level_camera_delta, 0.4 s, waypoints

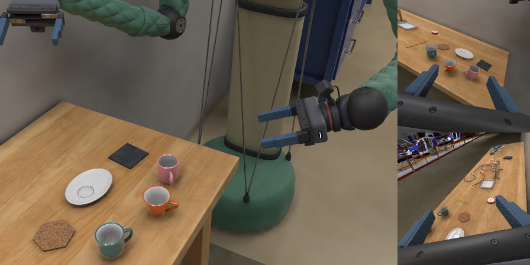R -373 421 907, 7 26 -96, -100 -1 -8, 110. L 160 542 749, -95 31 4, 4 2 100, 87. Camera 767, 2 60 80, 100 -3 0

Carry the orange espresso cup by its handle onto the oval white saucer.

R500499501500500500500 L403556467497520480487
